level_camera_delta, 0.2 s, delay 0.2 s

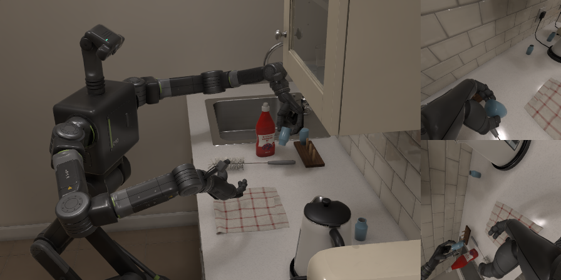R 40 774 1322, 35 0 94, 54 82 -20, 64, tips 15 7 124, 23 86 126, 6 86 125, -10 40 66, -22 39 59. L 245 796 1656, -33 86 -38, -94 -25 24, 31, tips 16 -22 124, 24 -68 125, 6 -68 125, -10 -43 56, -22 -42 51. Base. Camera 1875, -2 45 90, 100 4 0

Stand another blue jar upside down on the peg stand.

R500500500500500500499t500500500i500500500m500500500r500500500l500500500 L540505553521513476485t502482496i498509498m499509497r500501500l500500500 B500500500
